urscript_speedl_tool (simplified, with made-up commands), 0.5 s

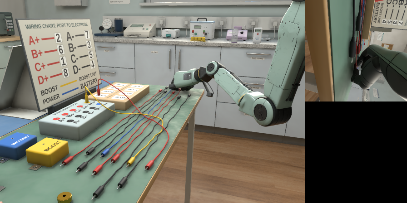R 142 357 1334, -7 55 83, -100 -7 -3, 0, tips 22 42 129, 25 70 131, 7 52 89, -13 48 80. Base. Camera 1084, 0 30 95, 100 -1 0

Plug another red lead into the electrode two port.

speedl(in_tool([0.000, 0.000, 0.000, 0.00, 0.00, 0.00]), a=5)
rq_move(255)
set_thumb([0.002, 0.025, -0.013])
set_index([0.003, -0.022, -0.013])
set_middle([0.002, 0.000, -0.013])
set_ring([0.000, 0.000, -0.010])
set_base([0.000, 0.000, 0.000])
